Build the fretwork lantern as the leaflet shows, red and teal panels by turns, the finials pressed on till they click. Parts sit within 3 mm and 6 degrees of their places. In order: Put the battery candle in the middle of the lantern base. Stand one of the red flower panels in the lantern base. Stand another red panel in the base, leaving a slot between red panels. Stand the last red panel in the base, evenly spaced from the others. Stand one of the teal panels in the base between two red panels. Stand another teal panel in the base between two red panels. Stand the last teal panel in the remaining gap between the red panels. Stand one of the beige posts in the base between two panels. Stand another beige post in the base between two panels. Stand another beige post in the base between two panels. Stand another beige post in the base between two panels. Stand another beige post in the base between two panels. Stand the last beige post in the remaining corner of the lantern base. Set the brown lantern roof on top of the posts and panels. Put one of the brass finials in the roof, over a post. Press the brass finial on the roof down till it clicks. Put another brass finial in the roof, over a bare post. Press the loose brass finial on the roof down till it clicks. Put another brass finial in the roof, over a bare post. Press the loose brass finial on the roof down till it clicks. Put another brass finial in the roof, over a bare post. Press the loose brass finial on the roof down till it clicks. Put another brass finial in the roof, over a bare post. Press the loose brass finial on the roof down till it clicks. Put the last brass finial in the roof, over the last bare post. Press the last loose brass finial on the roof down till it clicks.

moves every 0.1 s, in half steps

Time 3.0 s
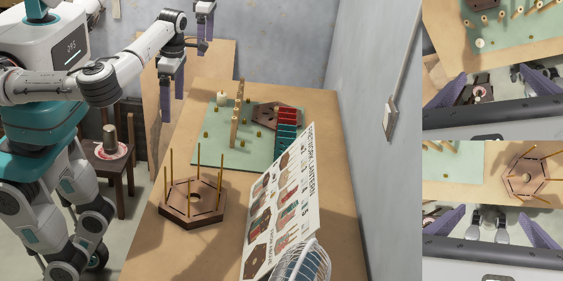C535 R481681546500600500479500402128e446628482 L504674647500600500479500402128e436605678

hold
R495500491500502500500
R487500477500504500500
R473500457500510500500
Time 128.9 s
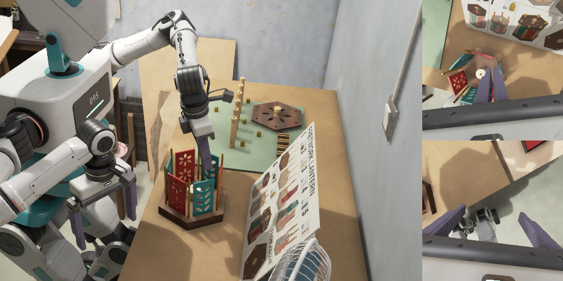C535 R450706445500600500429500430128e395662400 L508695500519598504523499403011e483627568

L526488597498550507500
L527498603501554508500e522510620
L527500605501556508500e513516613
L528504607503556507500e507524607
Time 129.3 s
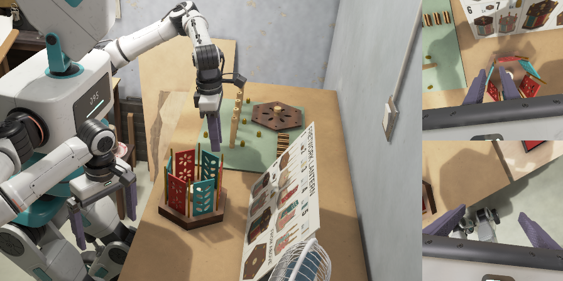C535 R450706445500600500429500430128e395662400 L515694522514599497482499402033e489629595

L528510607503554507500e502530600
L525514606505554507500
L525516606505554507500
L527516605505554507500
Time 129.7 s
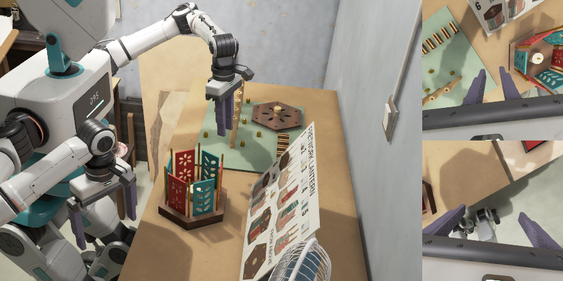C535 R450706445500600500429500430128e395662400 L522697545507600494444499417033e489636616

L528518607507556506500e485530566
L528518607508556505500e480524559
L527516605506554504500e480524553
L524518598506548504500
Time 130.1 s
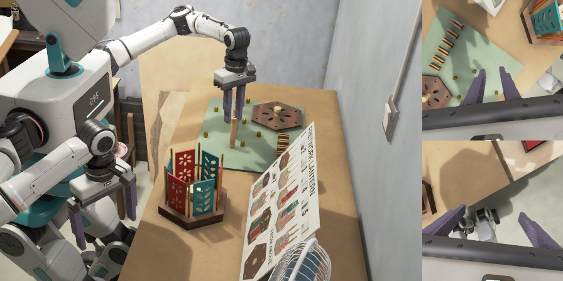C535 R450706445500600500429500430128e395662400 L528701568501600496416499446033e485643630

L521518584507542502500
L515518556504530500500
L508514531503516501500
L503508514503508501500
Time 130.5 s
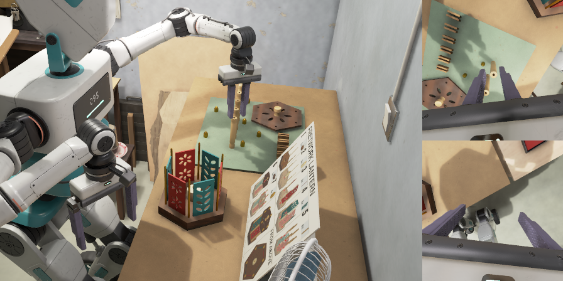C535 R450706445500600500429500430128e395662400 L531704579500600499407499463033e483647636

L501504504502502499500
hold
hold
L497510499
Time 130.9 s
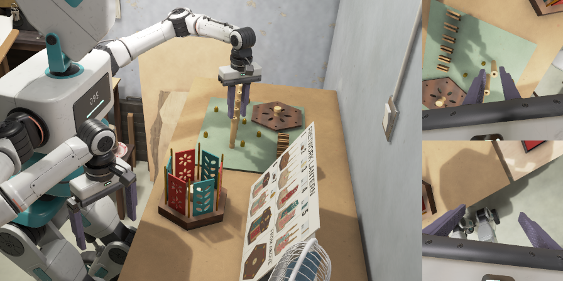C535 R450706445500600500429500430128e395662400 L532705579500600499407500464033e483647636

L495522498502498499500
L497542499
L500560500e500516506
L500576500e502522506
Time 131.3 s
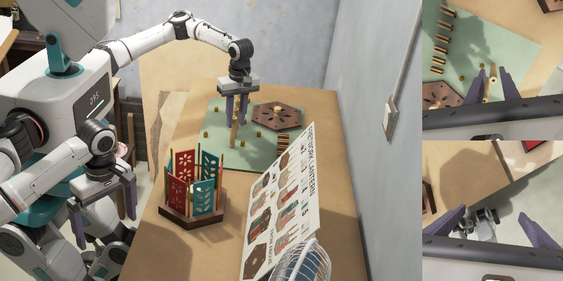C535 R450706445500600500429500430128e395662400 L531715579500600500407500463033e483650637

L500580500e505526502
L501574502
L500562500
L498544501
